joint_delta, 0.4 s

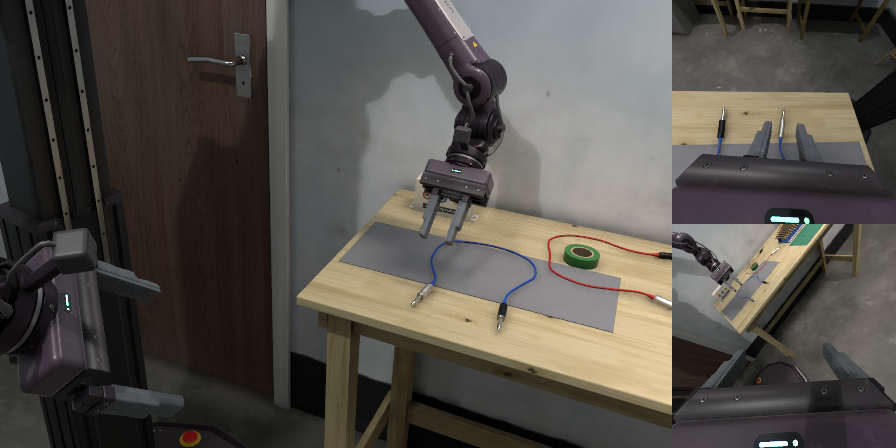R joints -2 65 -25 97 -49 22 -131, 399 -235 1008, 19 77 -62, 77 -50 -39, 110. L joints 42 58 -91 57 -36 46 -173, 400 347 879, 6 -71 -70, -100 -9 0, 34. Torso joints 945. Base. Camera 800 -535 1379, -50 73 -46, 82 58 3

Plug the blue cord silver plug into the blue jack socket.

R498501501501501500500500 L516418414391557552516500 B500500500
